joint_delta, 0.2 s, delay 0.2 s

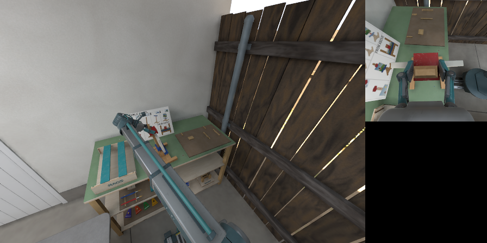R joints -16 99 146 146 -52 -104 89, 783 32 308, 8 -77 -63, -99 -10 0, 55. Torso joints 626. Base. Camera 35 132 856, 75 -36 -55, -43 -90 0

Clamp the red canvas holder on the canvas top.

R501496500500500503503519 B500500500
